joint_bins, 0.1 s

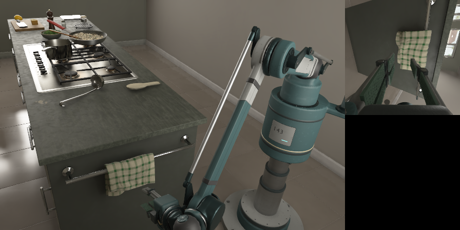R joints -3 72 144 -63 110 10, 920 -210 782, -31 -85 -42, -15 -40 91, 50. Torso joints 227. Camera 1497 361 1641, -67 -55 -50, -66 75 5

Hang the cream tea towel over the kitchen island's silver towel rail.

127 128 127 128 129 128 78 128
